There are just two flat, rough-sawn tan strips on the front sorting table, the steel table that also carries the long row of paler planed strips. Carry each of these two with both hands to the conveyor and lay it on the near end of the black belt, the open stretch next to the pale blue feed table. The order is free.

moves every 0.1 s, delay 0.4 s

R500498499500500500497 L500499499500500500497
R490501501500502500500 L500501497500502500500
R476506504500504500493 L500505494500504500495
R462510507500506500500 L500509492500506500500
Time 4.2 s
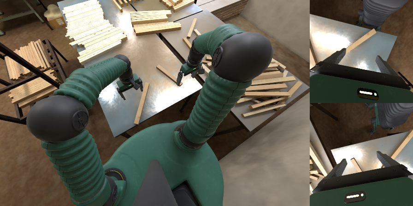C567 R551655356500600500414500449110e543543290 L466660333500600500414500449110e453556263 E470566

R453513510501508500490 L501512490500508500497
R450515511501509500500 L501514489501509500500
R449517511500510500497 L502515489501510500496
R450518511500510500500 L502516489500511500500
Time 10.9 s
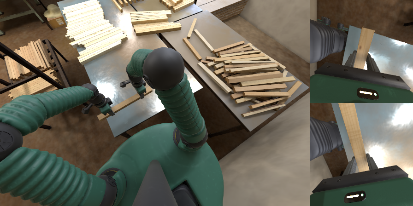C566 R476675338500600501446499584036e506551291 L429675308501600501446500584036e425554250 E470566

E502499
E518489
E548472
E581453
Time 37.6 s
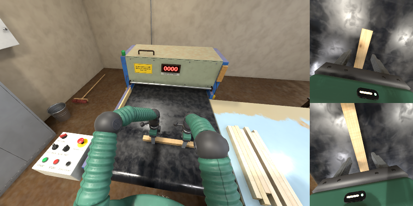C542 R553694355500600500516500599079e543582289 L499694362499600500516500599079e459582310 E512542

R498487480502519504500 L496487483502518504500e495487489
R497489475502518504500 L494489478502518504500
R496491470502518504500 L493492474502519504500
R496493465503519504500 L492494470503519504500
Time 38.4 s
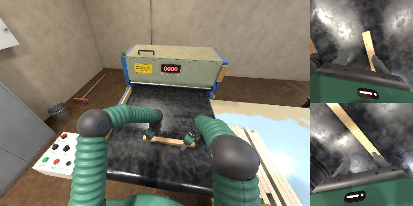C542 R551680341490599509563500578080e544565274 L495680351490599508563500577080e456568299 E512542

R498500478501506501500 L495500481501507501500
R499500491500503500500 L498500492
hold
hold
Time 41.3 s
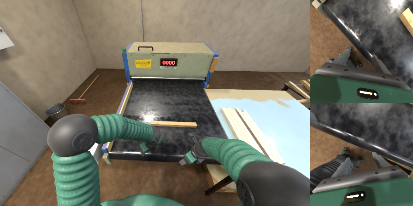C542 R549679319489598518584500554080e544554256 L490679331488598517584500554080e454557284 E512542

B442532481
B444531482
B447529483
B451527484
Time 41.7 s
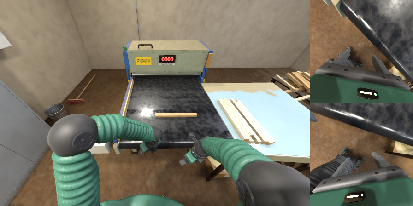C542 R549679319489598518584500554080e545554256 L491679331489598517584500554080e455557284 E512542

B455524485
B459521487
B465519489
B471516491
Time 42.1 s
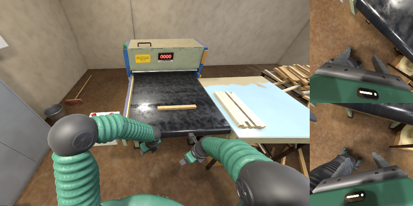C542 R549679319489598518584500554080e545554257 L491679332489598517584500554080e456557285 E512542

B477512493
B483509494
B489506496
hold
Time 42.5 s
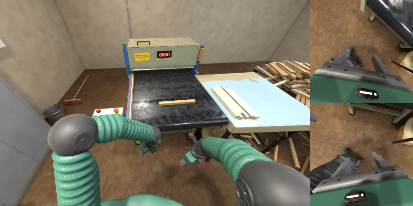C542 R549679319489598518584500554080e546554257 L491679332489598517584500554080e456557285 E512542

B497500501
B493501502
B487501503
B482502504
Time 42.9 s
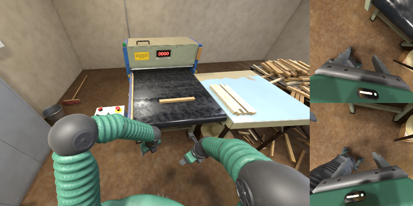C542 R550679319489598518584500554080e546554257 L491679332489598517584500554080e456557285 E512542

B476502506
B471503507
B467503507
B462503508
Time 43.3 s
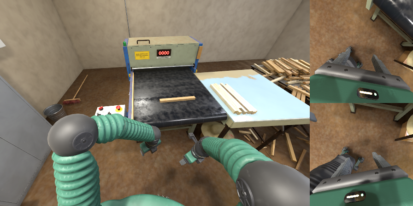C542 R549680318489598517584500554080e545554255 L490680331488598517584501554080e455557283 E512542

B457503510
B452504511
B449505512
B445505513
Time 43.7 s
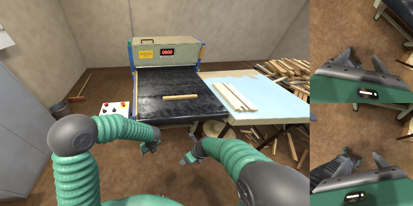C542 R549679319489598518584500554080e545554256 L491679331489598517584500554080e455557284 E512542

B442505514
B439505514
B436505514
B434506515
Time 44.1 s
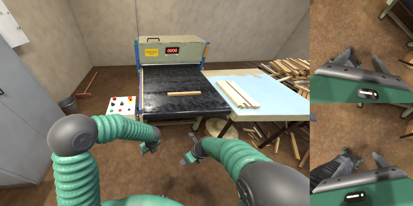C542 R549679319489598518584500554080e545554256 L491679331489598517584500554080e455557284 E512542

B432506516
B430506516
B429506516
B429506516
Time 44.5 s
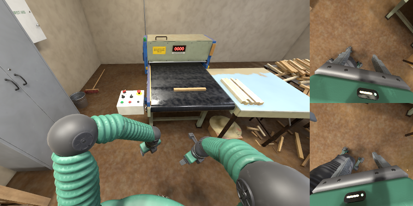C542 R549679319489598517584500554080e545554256 L491679331489598517584500554080e455557284 E512542

B428505517
B428505517
B429506516
B430506516
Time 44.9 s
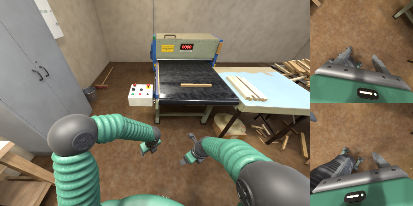C542 R549679319489598518584500554080e545554256 L491679331489598517584500554080e456557284 E512542

B432506516
B434506515
B435505515
B437505514
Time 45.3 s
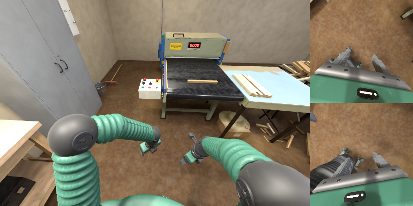C542 R549679319489598518584500554080e544554253 L491679331489598517584500554080e454557280 E512542

B441505514
B444505513
B448504512
B452504511
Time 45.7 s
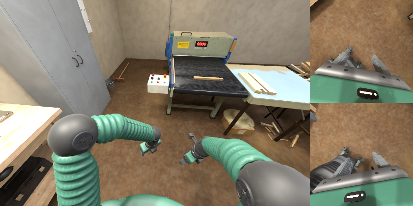C542 R549679319489598518584500554080e546554256 L491679331489598517584500554080e456557284 E512542

B456504510
B460504509
B464503508
B469503507
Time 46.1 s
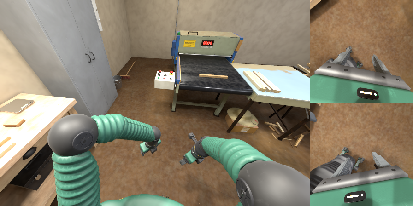C542 R549679319489598518584500554080e546554257 L491679332489598517584500554080e456557285 E512542

B475502506
B480502505
B485501504
B491501502
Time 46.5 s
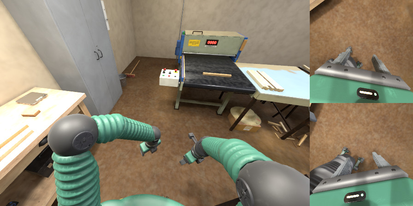C542 R549679319489598518584500554080e546554257 L491679332489598517584500554080e456557285 E512542

B496501501
B498500500
B496499500
B492499501
